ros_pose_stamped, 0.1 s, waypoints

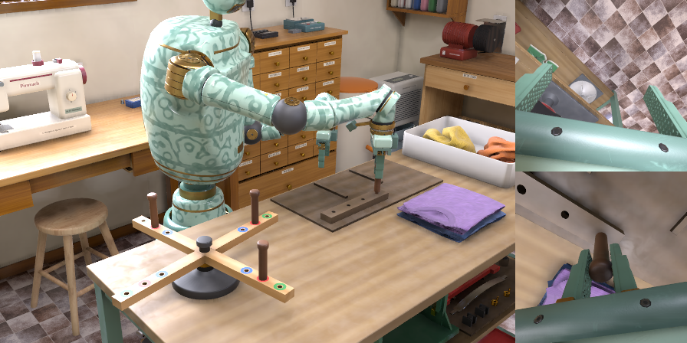R 600 -119 895, 1 0 -100, -17 99 0, 22. L 377 339 735, 0 0 -100, 0 100 0, 110. Base. Camera 665 -1674 1552, -24 89 -40, 97 26 0
right_pose: {position: {x: 0.6001, y: -0.1195, z: 0.8949}, orientation: {x: -0.084, y: 0.996, z: -0.002, w: 0.003}}
right_gripper: {position: 0.0222}
left_pose: {position: {x: 0.3772, y: 0.3392, z: 0.7348}, orientation: {x: 0.000, y: -1.000, z: 0.000, w: 0.001}}
left_gripper: {position: 0.1100}
base: {forward: 0.0000, left: 0.0000, turn_left: 0.000}

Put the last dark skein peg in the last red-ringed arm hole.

right_pose: {position: {x: 0.5893, y: -0.1370, z: 0.9671}, orientation: {x: -0.084, y: 0.996, z: -0.002, w: 0.000}}
right_gripper: {position: 0.0125}
left_pose: {position: {x: 0.3767, y: 0.3390, z: 0.7351}, orientation: {x: 0.000, y: -1.000, z: 0.000, w: 0.000}}
base: {forward: 0.0002, left: 0.0000, turn_left: 0.001}
